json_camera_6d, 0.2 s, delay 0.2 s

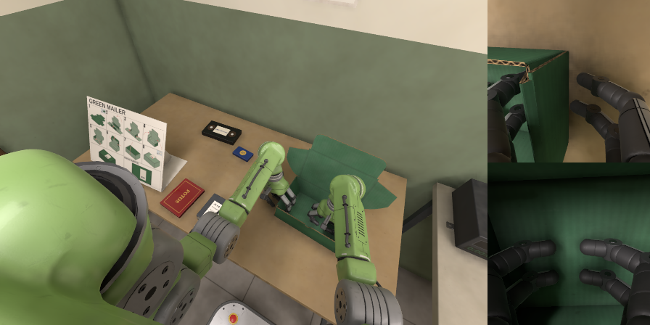R 304 236 820, 0 64 77, -81 -45 38, 22, tips 18 -19 129, 18 19 129, -18 19 130, -18 -19 129. L 138 159 845, 20 74 64, -78 -28 57, 44, tips 17 16 147, 18 -44 147, -18 -43 147, -18 10 144. Base. Camera 780, 0 -64 -77
{"right": {"position": [0.304, 0.236, 0.820], "rotation": [-0.592, 0.622, -0.513, -0.806, -0.455, 0.379], "gripper": 0.022, "thumb": [0.018, -0.019, 0.129], "index": [0.018, 0.019, 0.129], "middle": [-0.018, 0.019, 0.130], "ring": [-0.018, -0.019, 0.129]}, "left": {"position": [0.138, 0.159, 0.845], "rotation": [-0.598, 0.610, -0.520, -0.775, -0.277, 0.567], "gripper": 0.044, "thumb": [0.017, 0.016, 0.147], "index": [0.018, -0.044, 0.147], "middle": [-0.018, -0.043, 0.147], "ring": [-0.018, 0.010, 0.144]}, "base": [0.000, 0.000, 0.000]}

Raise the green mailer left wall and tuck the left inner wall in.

{"right": {"position": [0.305, 0.241, 0.823], "rotation": [-0.593, 0.618, -0.516, -0.805, -0.454, 0.381], "gripper": 0.024, "thumb": [0.018, -0.020, 0.130], "index": [0.018, 0.019, 0.130], "middle": [-0.018, 0.019, 0.130], "ring": [-0.018, -0.019, 0.130]}, "left": {"position": [0.137, 0.162, 0.848], "rotation": [-0.593, 0.617, -0.517, -0.781, -0.287, 0.554], "gripper": 0.011, "thumb": [0.019, -0.002, 0.142], "index": [0.018, -0.032, 0.145], "middle": [-0.018, -0.035, 0.145], "ring": [-0.018, 0.010, 0.145]}, "base": [0.000, 0.000, 0.000]}
